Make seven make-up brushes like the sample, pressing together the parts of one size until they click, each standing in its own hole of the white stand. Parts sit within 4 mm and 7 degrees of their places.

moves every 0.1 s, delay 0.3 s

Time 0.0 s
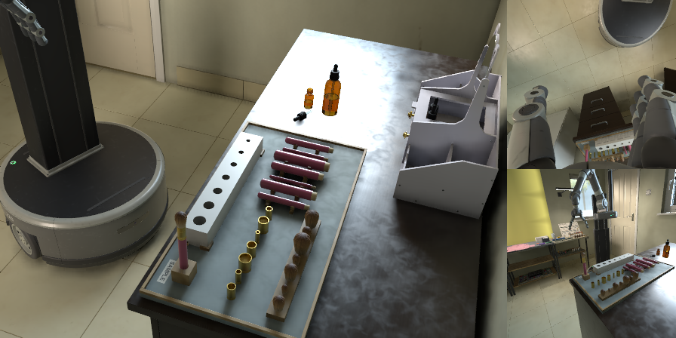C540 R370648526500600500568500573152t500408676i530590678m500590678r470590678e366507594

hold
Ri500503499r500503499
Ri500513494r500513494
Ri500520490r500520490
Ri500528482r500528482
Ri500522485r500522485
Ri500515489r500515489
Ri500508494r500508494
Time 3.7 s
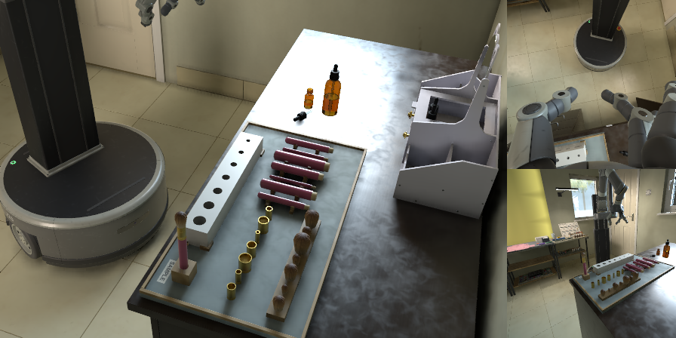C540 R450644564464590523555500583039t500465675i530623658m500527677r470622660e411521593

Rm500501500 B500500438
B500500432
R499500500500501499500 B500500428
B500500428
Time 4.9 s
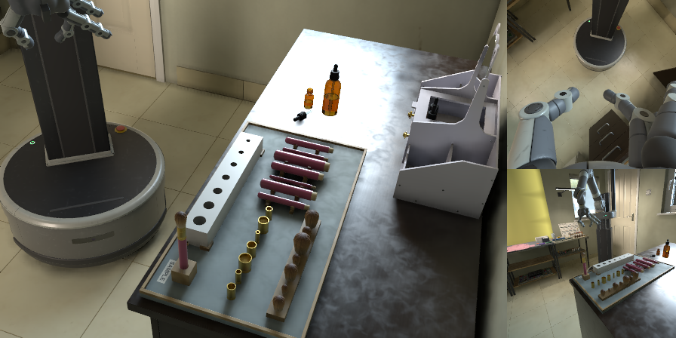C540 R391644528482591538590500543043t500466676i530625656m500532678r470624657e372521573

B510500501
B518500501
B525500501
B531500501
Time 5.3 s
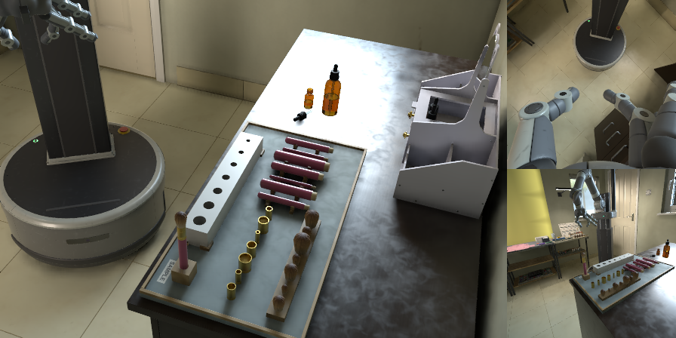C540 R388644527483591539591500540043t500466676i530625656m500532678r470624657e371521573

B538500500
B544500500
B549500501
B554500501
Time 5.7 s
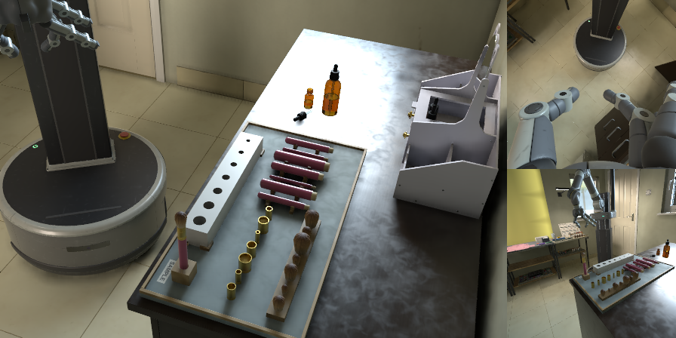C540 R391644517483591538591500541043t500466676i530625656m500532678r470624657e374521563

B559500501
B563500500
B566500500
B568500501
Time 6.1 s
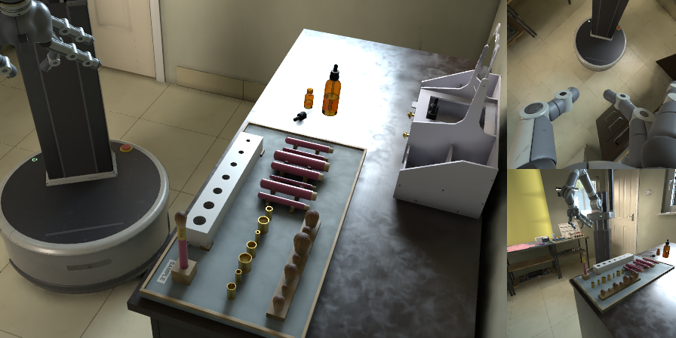C540 R397644493483591538591500541043t500466676i530625656m500532678r470624657e381521535

B569500501
B570500501
B570500501
B569500501
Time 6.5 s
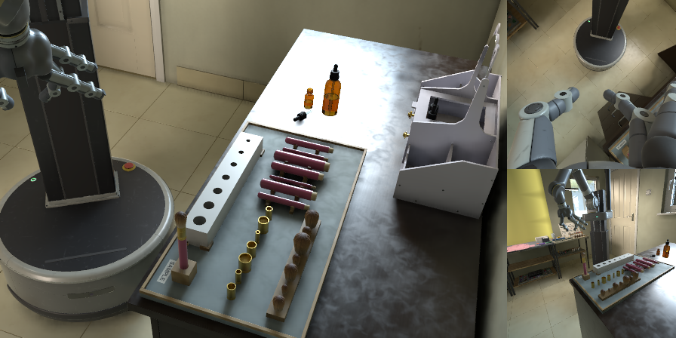C540 R405644464483591539591500541043t500466676i530625656m500532678r470624657e389521506

B567500500
B565500500
B562500501
B557500501
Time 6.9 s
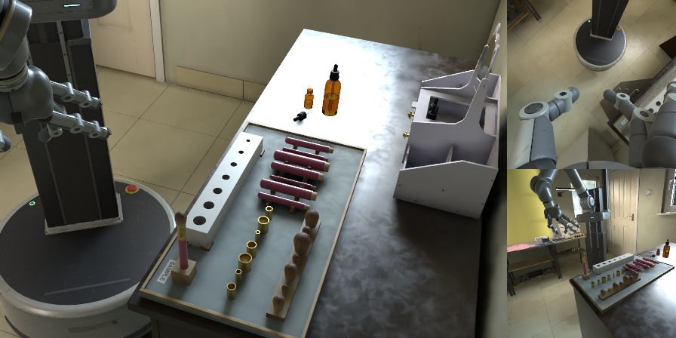C540 R413644434483591539591500541043t500466676i530625656m500532678r470624657e397521476

B552500501
B548500500
B542500500
B536500500
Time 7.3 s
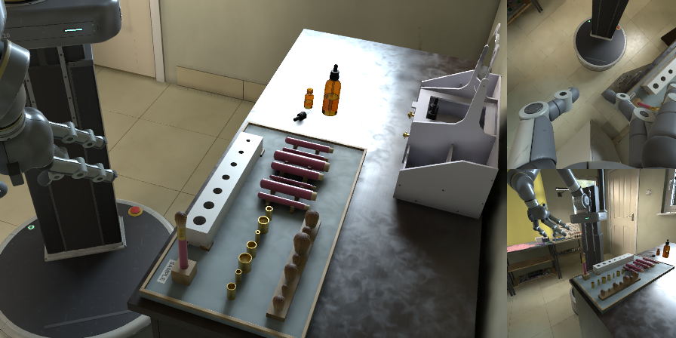C540 R420644411482591539591500541043t500466676i530625656m500532678r470624657e402521457

B529500501
B522500501
B514500500
B507500500
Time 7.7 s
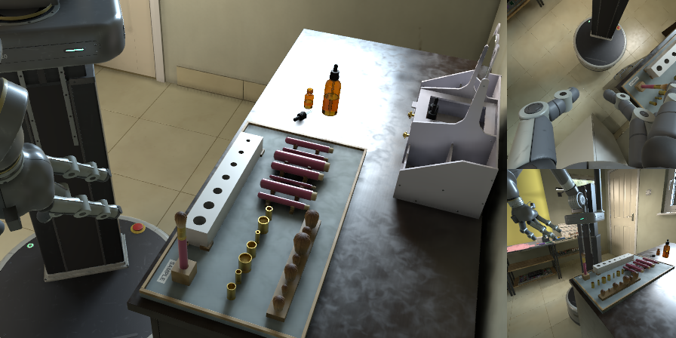C540 R425644392482591539591500541043t500466676i530625656m500532678r470624657e407521438

B502500503
B500500511
B499500522
R502500500 B500500534
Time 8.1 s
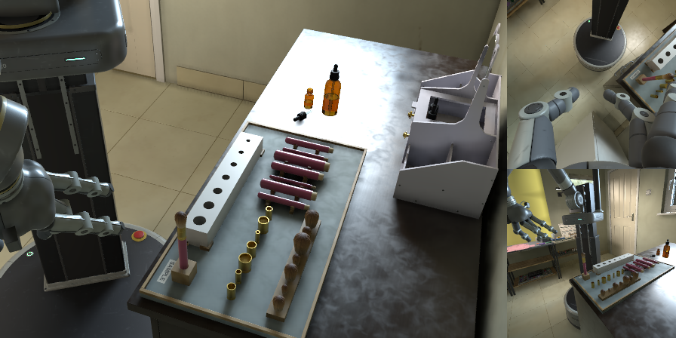C540 R427644386482591539591500542043t500466676i530625656m500532678r470624657e409521431

B500500544
R501500501500499500500 B500500553
B500500561
B500500567
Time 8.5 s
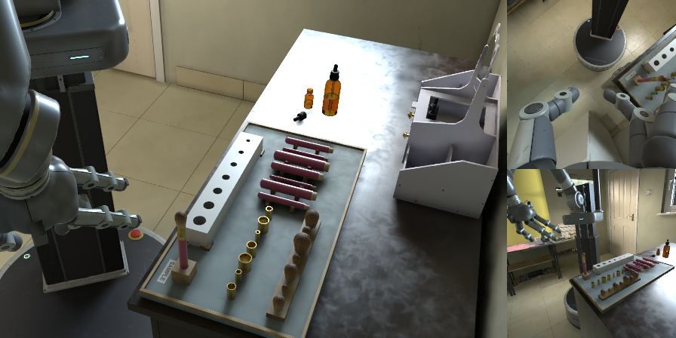C540 R434644388480591537588500547043t500466676i530625656m500532678r470624657e414521433

R501500500 B500500572
B500500575
B500500576
B500500575
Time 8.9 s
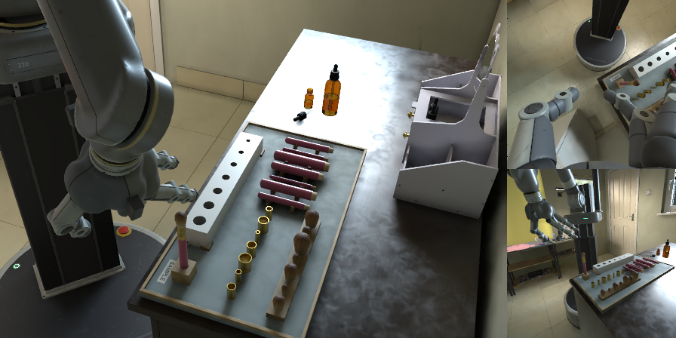C540 R460644400473591532576500565043t500466676i530625656m500532678r470624657e433521440

B500500574
B500500570
B500500565
B500500558
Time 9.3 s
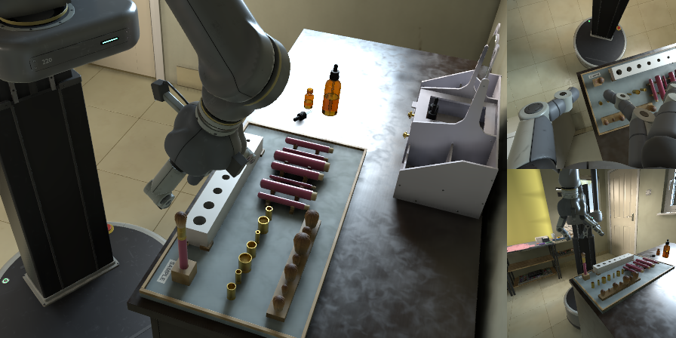C540 R482644416466591526561500580043t500466676i530625656m500532678r470624657e445521448

B500500551
B500500542
B500500531
R499499499 B500500520
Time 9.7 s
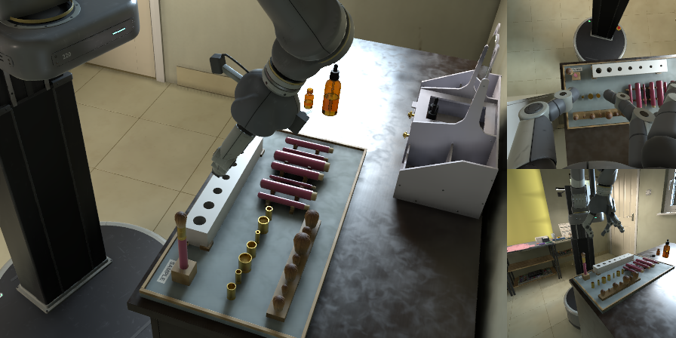C540 R499644436462591518543500590043t500466676i530625656m500532678r470624657e457521460

B500500509
R499500498500501500500
hold
hold
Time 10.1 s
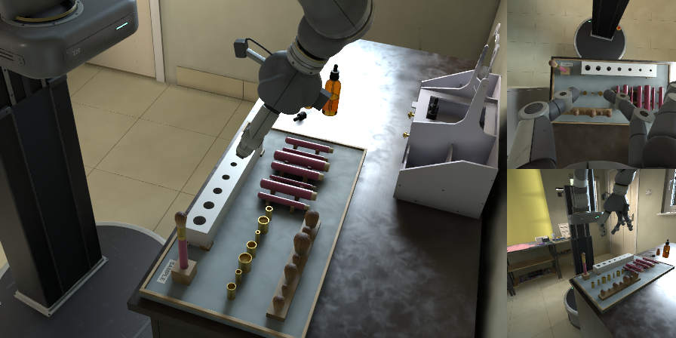C540 R507644448460591514533500594043t500466676i530625656m500532678r470624657e462521467

hold
R506502505
R513505512
R523510521501500500500
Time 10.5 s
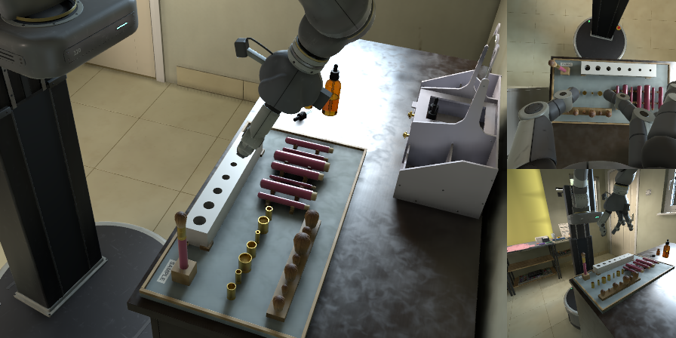C540 R506644447460591514534500594043t500466676i530625656m500532678r470624657e462521467

R532513529
R538515533501500499500
R540516536501500499500
R540517537501500499500
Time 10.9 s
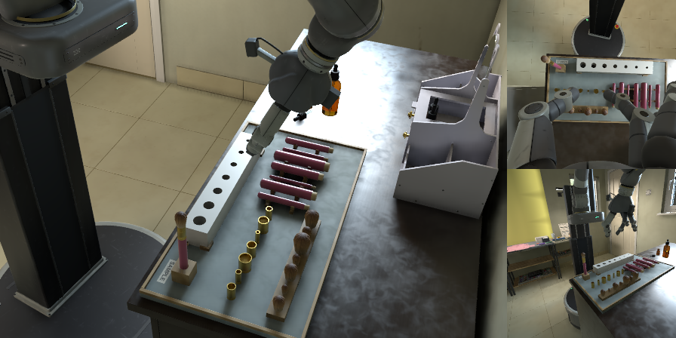C540 R514647454460590515534499594043t500466676i530625657m500532678r470624657e468526468

R540517536501500499500
R540516536501500499500
R540516536502500498500
R538516534
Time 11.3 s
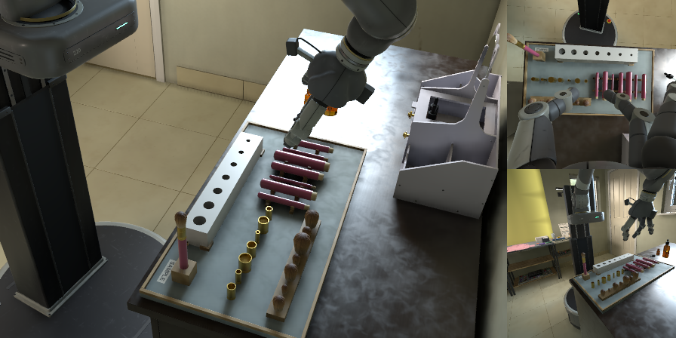C540 R532654470460590517534498594043t500466676i530625656m500532678r470624657e481537472

R535514531501500499500
R526510523
R516507515
R507503506
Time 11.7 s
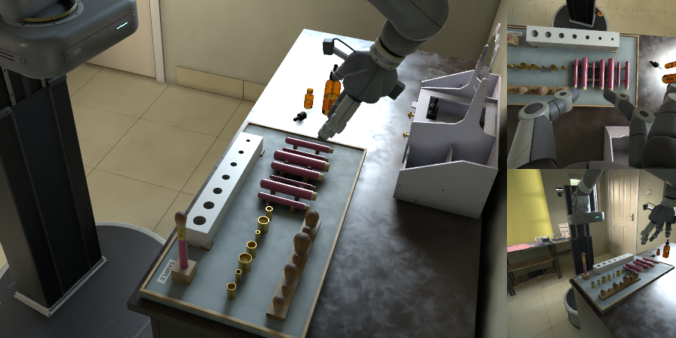C540 R549661485461590518534496594043t500466676i530625656m500532678r470624657e491552479

R502500501
R500499499501500499500
hold
R500500499
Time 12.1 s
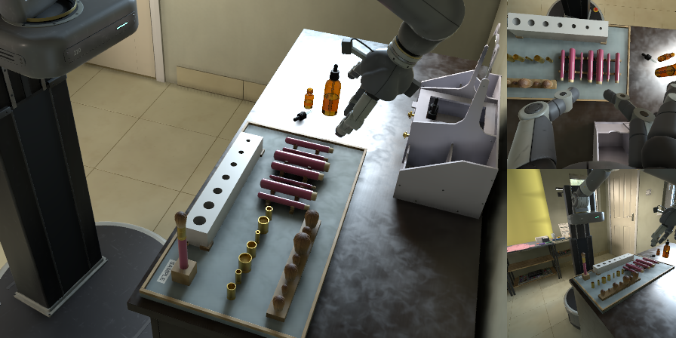C540 R555664491461590518534496594043t500466676i530625656m500532678r470624657e494556482

hold
hold
hold
R500501500
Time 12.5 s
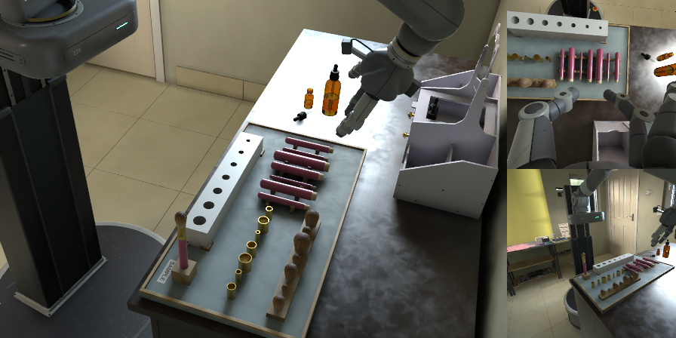C540 R555664491462590519534494594043t500466676i530625656m500532678r470624657e494556481

R500506500e500506502
R500513500e500513502
R500519500e500519500
R500523500e501522499
R499525500e501523500
R500524500e500522500
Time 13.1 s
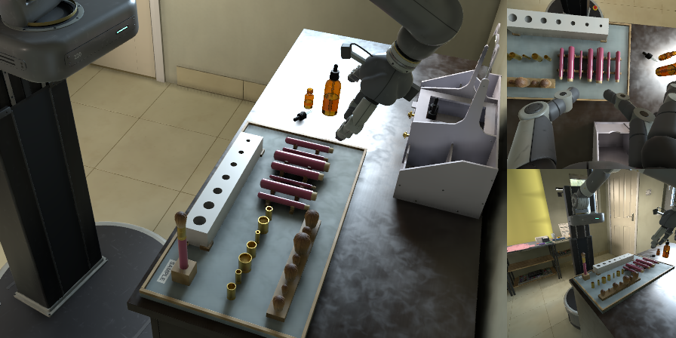C540 R555667491462590519534494594043t500466676i530625656m500532678r470624657e494559482

R500521500e500521500
R500519500e500520500
R500519500e500519500
R500518500e500518500
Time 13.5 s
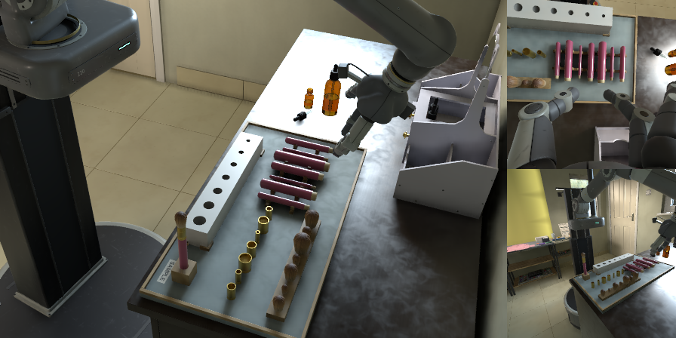C540 R555678491462590519534494594043t500466676i530625656m500532678r470624657e494569482

R500518500e500518500
R499517500e499518500
R499520500e500520500
R500521500e500521500
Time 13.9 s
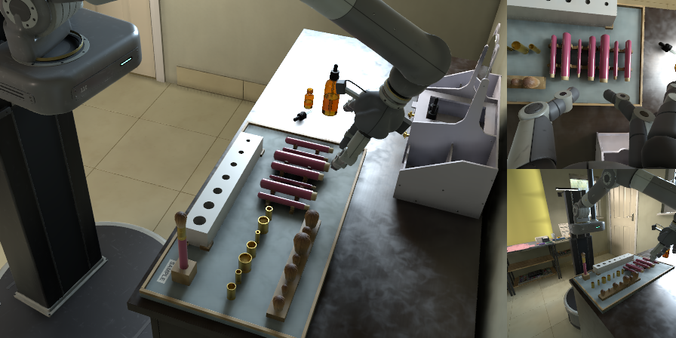C540 R556687491462590519534494594043t500466676i530625656m500532678r470624657e494578482

R500518500e500519500
R500513500e499516500
R500507500e499510500
hold
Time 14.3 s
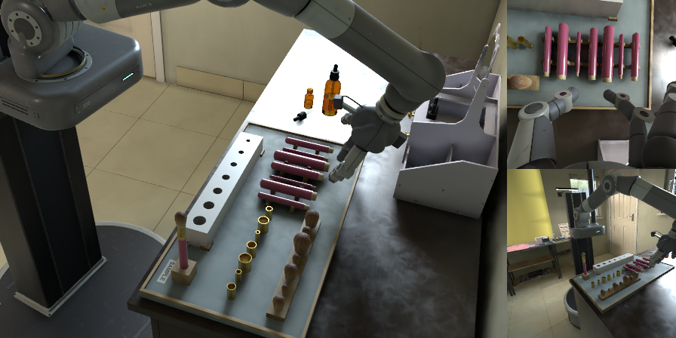C540 R555696491462590519534494594043t500466676i530625656m500532678r470624657e494589482

hold
hold
hold
hold
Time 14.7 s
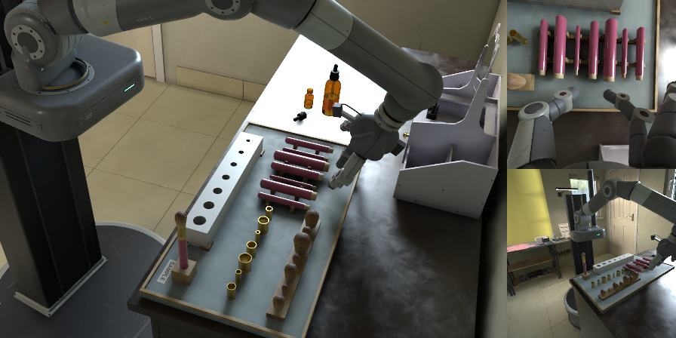C540 R555699491462591519534494594043t500466676i530625656m500532678r470624657e494591482

R499505500
R499510501
R498513502
R497513503500499500500
R494509503
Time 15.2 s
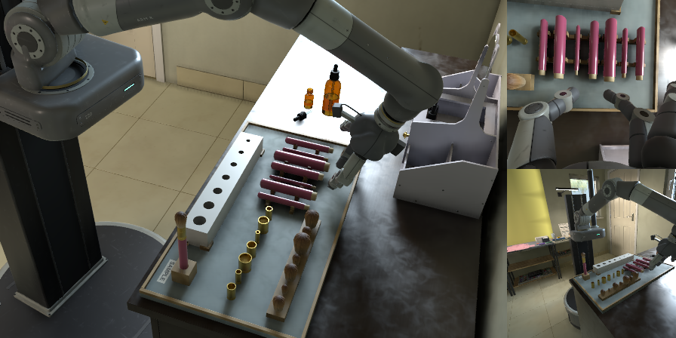C540 R555700491462591519534495594043t500466676i530625656m500532678r470624657e494592481

R491504504
R489500504
R487499504
R486499504
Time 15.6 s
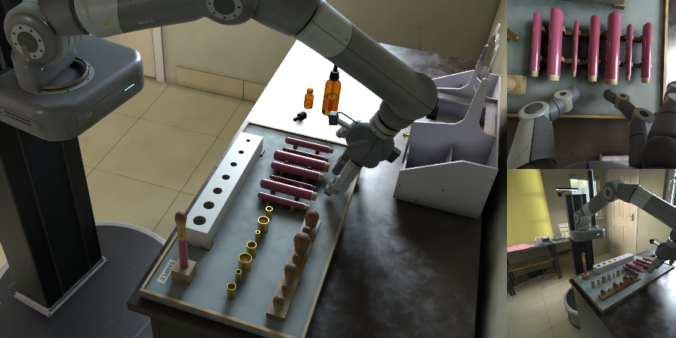C540 R554705492462590519533495594043t500466676i530625656m500532678r470624657e495593482

R486500505
R489500504
R493500503
hold
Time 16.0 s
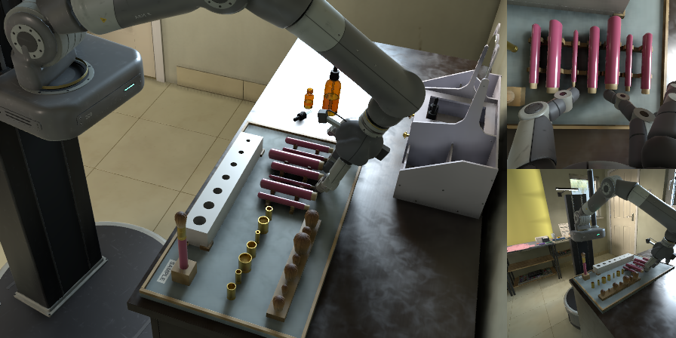C540 R548705494462591519533495594043t500466676i530625656m500532678r470624657e492588481

R501500500
R501500499
hold
hold
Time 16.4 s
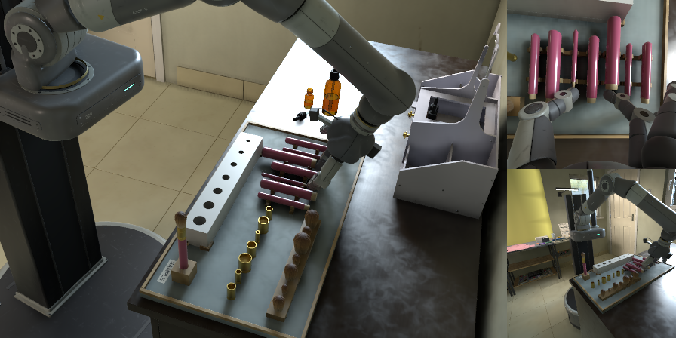C540 R545705495462591519533495594043t500466676i530625656m500532678r470624657e491585481

hold
Rt500505500m500495500
hold
Rt500505500m500495500
Rt500505500m500495500
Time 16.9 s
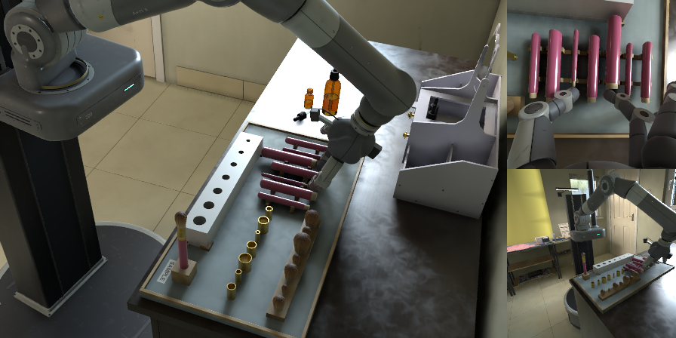C540 R545705495462590519533495594042t500466676i530625656m500531678r470624657e491585481

Rt500505500m500495500
Rt500505500m500495500
Rt500505500m500495500
Rt500505500m500495500
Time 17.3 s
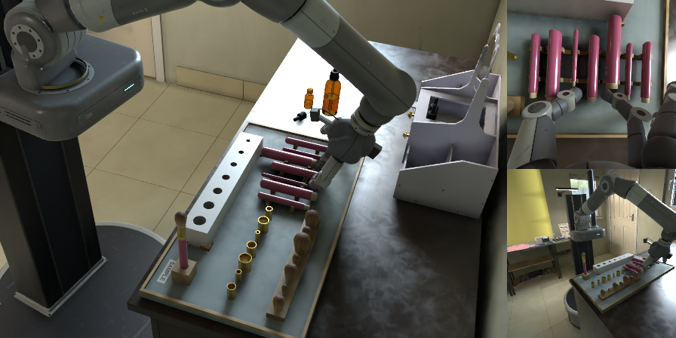C540 R545705495462590519533495594031t500471676i530625656m500526678r470624657e491585481

Rt500505500m500495500
Rt500505500m500495500
Rt500505500m500495500
Rt500505499i500499501m500491497
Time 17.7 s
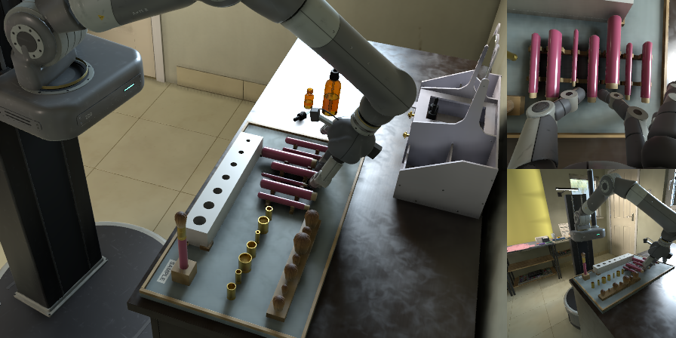C540 R545705495462590519533495594018t500478676i530625656m500519678r470624657e491585481

Rt500516493i500494505m500474487r500495504
Rt500526487i500493506m500459476r500493506
Rt500529484i500493506m500456472r500493506
Rt500530484i500492506m500455472r500492506
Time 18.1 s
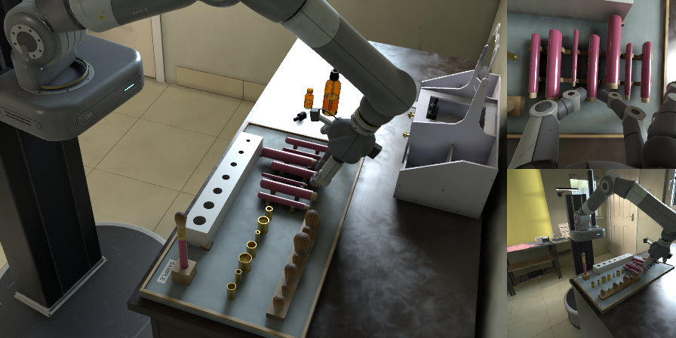C540 R545705495462590519533495594014t500480676i530625657m500518679r470624657e491585481

Rt500529485i500492506r500492506
Ri500492506r500492506
R500496500i500492505r500492505
R500489500i500492505r500492505
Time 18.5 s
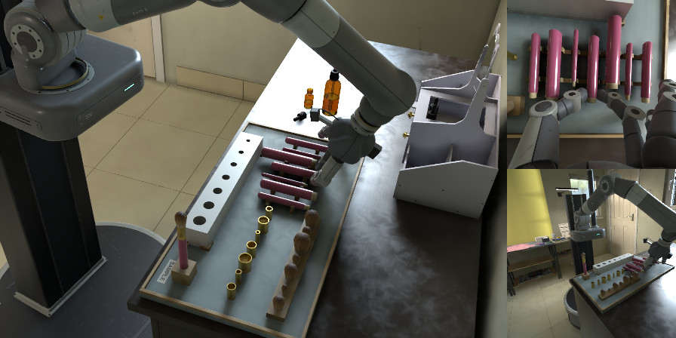C540 R545705495462591519533495594011t500482675i530614665m500517677r470614666e491585481

R499485500499500500500i500492505r500493504
R498487499498501499500i500492504r500493504
R494486498495503497500
R487480495491506493500i500496502r500495502
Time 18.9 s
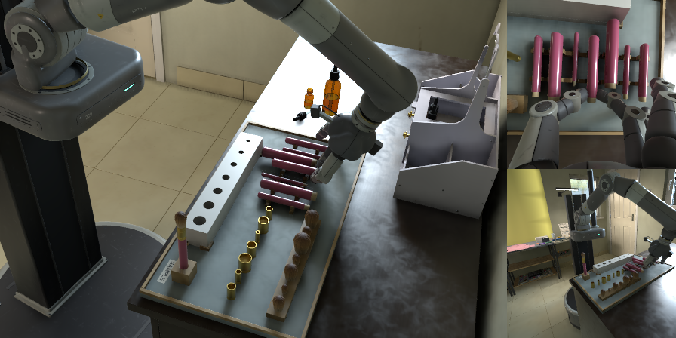C540 R545702495462591519533495594011t500482675i530606671m500517677r470606671e490584481

R480474492487509489500i500495502r500496502e465448509
R475472490483512486500e457445508
R473473490481513485500r500496502e453449511
R473473490481513485500
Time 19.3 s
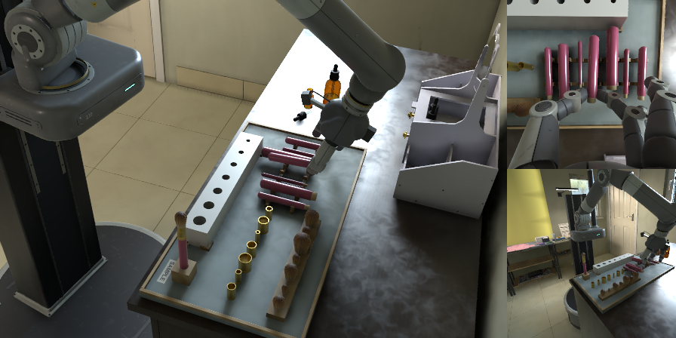C540 R540693493473596509542503591011t500482675i530598675m500517677r470598675e480567484

R472474491481513485500
R471477492480512485500
R470480492481512486500
R470482493482512487500
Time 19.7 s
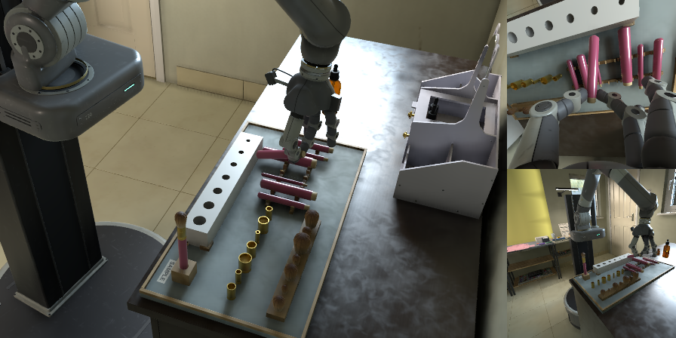C540 R530683488494599487559514579011t500482675i530595676m500517677r470595676e464550489

R470484493482512487500
R470486494481512487500
R469488493481512487500
R468489493480513486500
